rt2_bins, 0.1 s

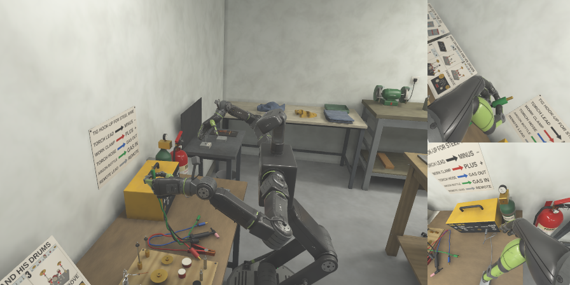R 410 -232 322, -7 73 -68, 95 -16 -27, 96, tips 15 -12 123, 20 104 125, 4 104 126, -13 104 122, -28 101 104. L 517 469 425, 73 -68 -6, -68 -73 1, 2, tips 16 -34 106, 19 -55 109, 7 -45 62, -10 -43 56, -22 -42 51. Base. Camera 171 1381 947, 12 -92 -38, -99 -13 1

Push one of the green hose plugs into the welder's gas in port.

0 128 128 128 128 128 128 0 128 128 128 128 128 128 128 128 128 128 128 128 128 128 128 128 128 128 128 128 128 255 129 128 128 128 128 128 128 128 128 128 128 128 128 128 128 128 128 128
